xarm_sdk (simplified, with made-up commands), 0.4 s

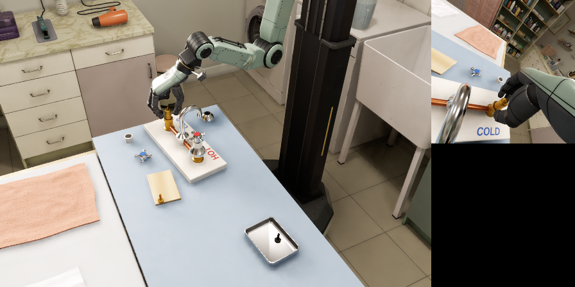R 596 66 96, 0 1 -100, 95 -30 0, 32, tips 20 30 149, 30 81 150, 8 82 150, -13 49 78. Base. Camera 1003 1190 957, -36 -67 -65, -88 47 0
arm.set_servo_cartesian([596.3, 66.5, 96.0, -179.9, -0.5, 72.6])
arm.set_gripper_position(237)
arm.move_thumb(19.7, 30.4, 148.5)
arm.move_index(30.5, 81.3, 149.9)
arm.move_middle(8.2, 81.8, 149.9)
arm.move_ring(-13.3, 48.6, 78.3)
base.move(0.0, 0.0, 0.0)

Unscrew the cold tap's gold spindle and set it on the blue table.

arm.set_servo_cartesian([610.3, 56.1, 96.8, -179.8, 0.0, 67.6])
arm.set_gripper_position(176)
arm.move_thumb(19.4, 31.0, 148.5)
arm.move_index(30.6, 81.2, 149.9)
arm.move_middle(8.2, 82.0, 149.9)
arm.move_ring(-13.3, 48.1, 79.1)
base.move(0.1, 0.0, 0.0)
